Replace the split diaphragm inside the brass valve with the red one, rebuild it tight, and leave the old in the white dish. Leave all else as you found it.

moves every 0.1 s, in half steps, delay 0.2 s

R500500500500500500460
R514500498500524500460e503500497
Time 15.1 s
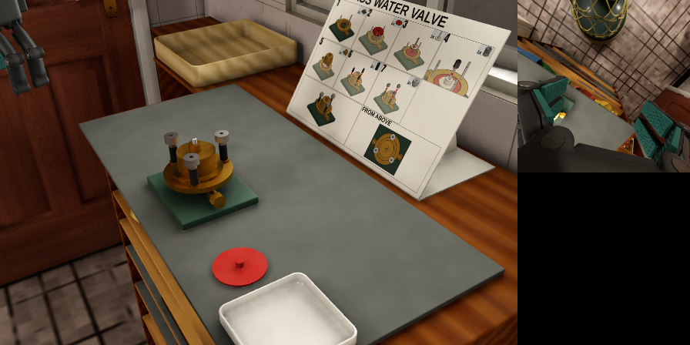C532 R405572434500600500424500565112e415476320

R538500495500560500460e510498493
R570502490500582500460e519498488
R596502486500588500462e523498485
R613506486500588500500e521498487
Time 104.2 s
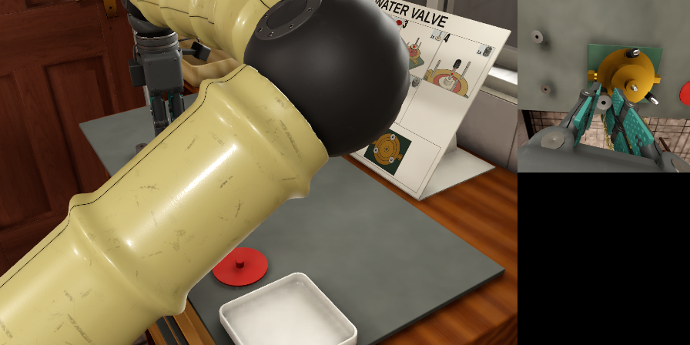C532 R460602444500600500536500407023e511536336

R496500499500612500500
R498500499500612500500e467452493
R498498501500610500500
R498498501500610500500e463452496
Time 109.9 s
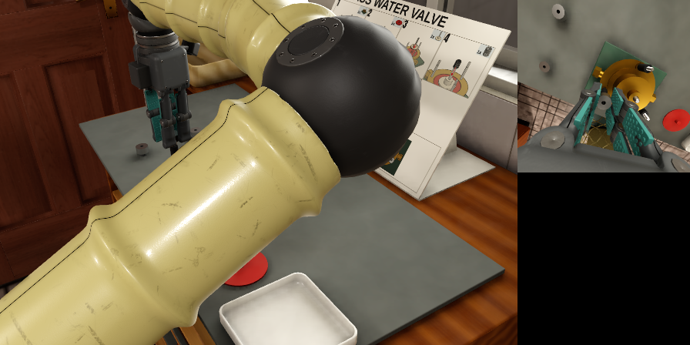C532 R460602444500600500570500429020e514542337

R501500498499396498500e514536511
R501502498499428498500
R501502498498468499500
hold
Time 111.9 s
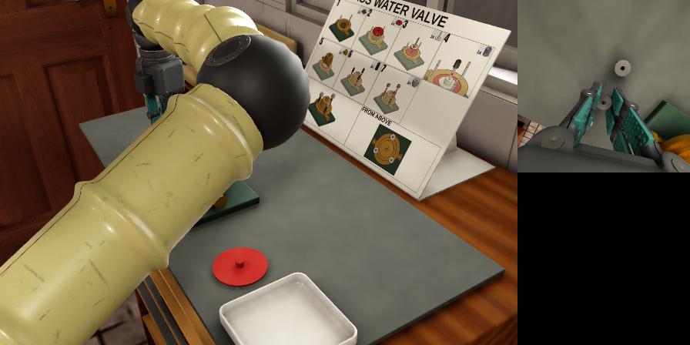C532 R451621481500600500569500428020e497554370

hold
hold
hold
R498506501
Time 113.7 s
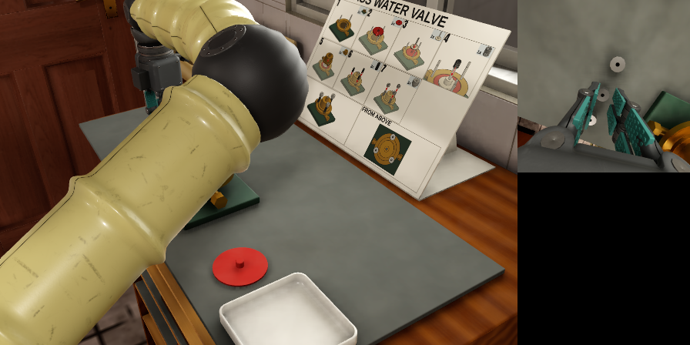C532 R451615479500600500559500419022e497549368

R518446384498566501500e534438394
R518468391498566501500e529448400
R513490417498566501500e519460423
R507506446498560501500e509472452
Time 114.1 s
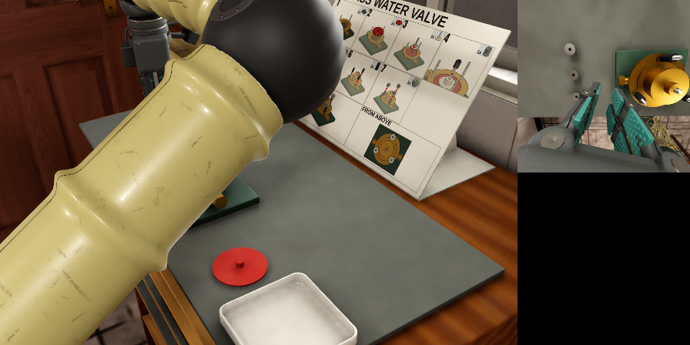C532 R454600458500600501515501401022e503535348

R503510474498538501500
R502504491498514501500
hold
hold
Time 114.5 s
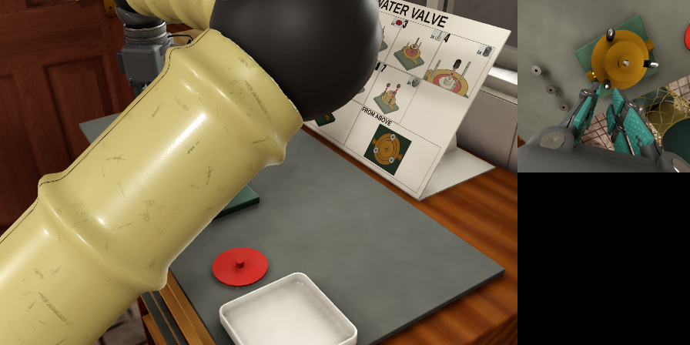C532 R456599445500600501474501403022e506528336

hold
R500518500
R499534498
R501538498
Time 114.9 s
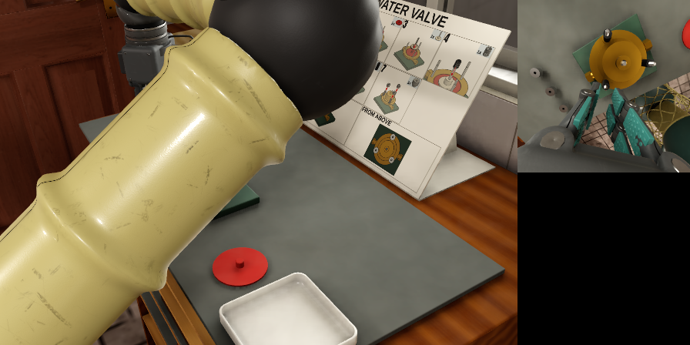C532 R456599445500600500473500404022e506528336

R500530500
R498518501
R498512501500500500478
hold
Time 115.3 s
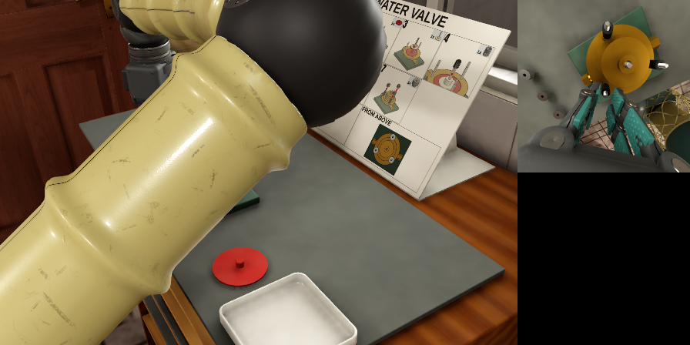C532 R456607444500600500473500404022e507530337

hold
hold
hold
hold
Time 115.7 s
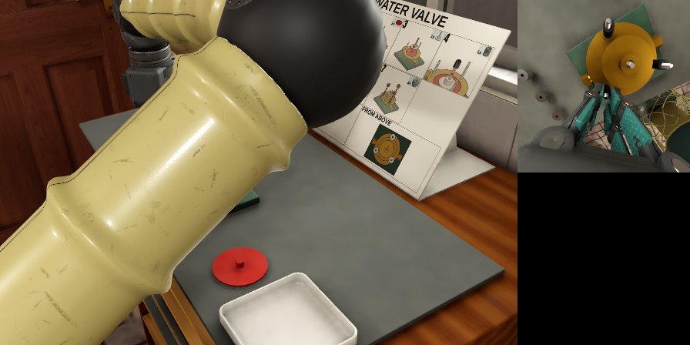C532 R456608445500600500473500404013e507530337

R499490498
R499478498e501500496
R499466498
R499458498
R499450498
R497450505500506500500
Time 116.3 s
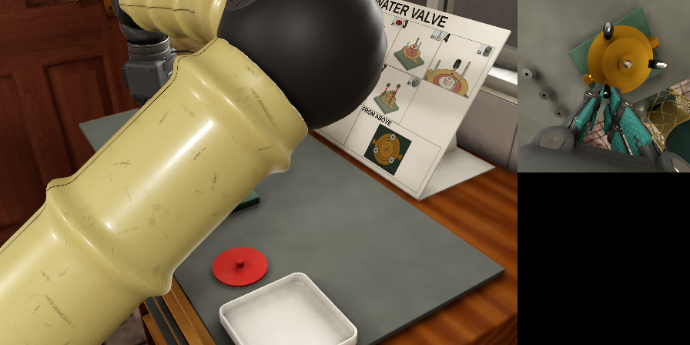C532 R456604445500600500474500404013e507530337

R497470540500530500500e473486529
R498498580500554500500e456492563
R498538605500566500500e448504586
R495566604500570500500e451516589
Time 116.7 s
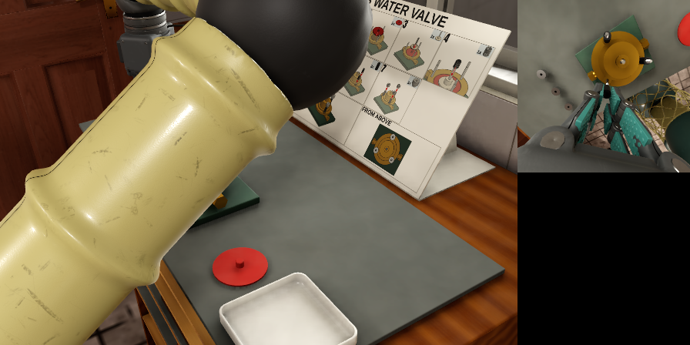C532 R456595448500600500464500407013e503526338

R498584580502570499500e459520574
R499588554504570499500e468516553
R500574529504570499500e476506532
R500552513502564499500e480496518
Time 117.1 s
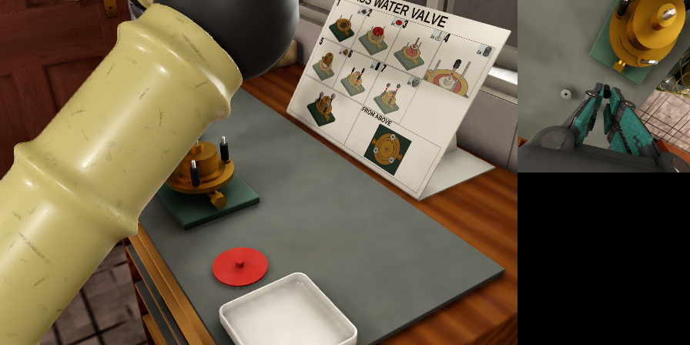C532 R456607468499600499423499436013e493529356

R499526502502540499500e490494507
R500508500
R502500499500502500500
hold
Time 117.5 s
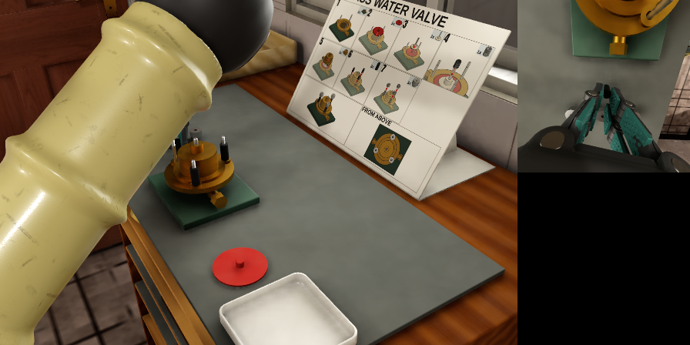C532 R456619472500600500403500474013e488529361

hold
hold
R498506499
R498514499
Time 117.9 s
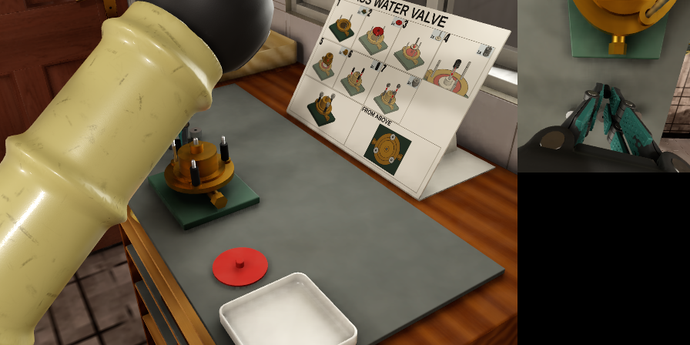C532 R456619472500600500403500475013e488529361

R498514501
R500508500500500500514
R500504500500500500510
hold
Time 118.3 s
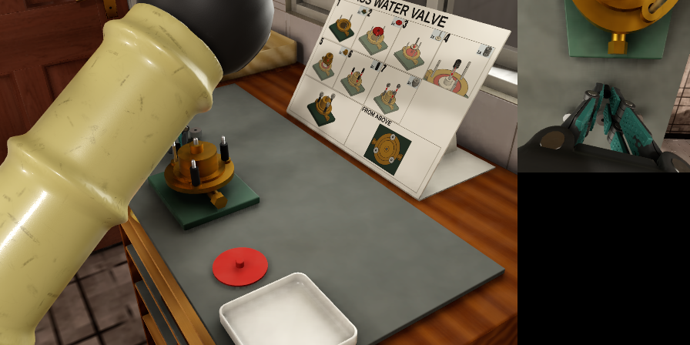C532 R456621472500600500403500475013e488530362

hold
hold
hold
R500490500
R500482500
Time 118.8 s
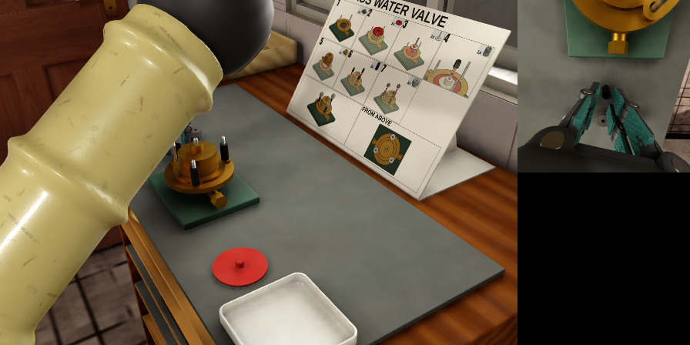C532 R456622472500600500403500475023e489530362

R500474500
R501466498500504500500
R513450486500524500500e497474476
R529434471500544500500e500460458
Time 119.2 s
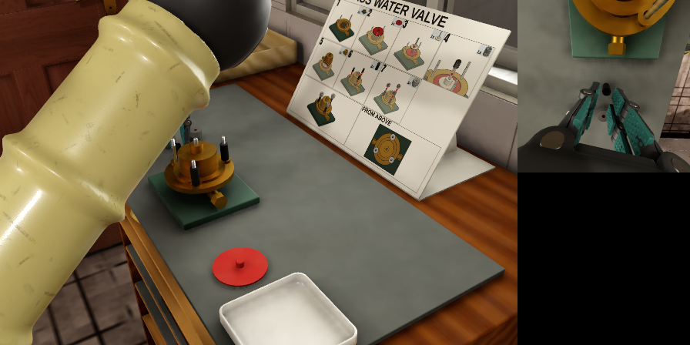C532 R456618472500600500403500475023e488528361

R550432452500554500500e505452440
R566440441500556500500e512452426
R574452432500556500500e517458422
R575464430498556501500e517464422
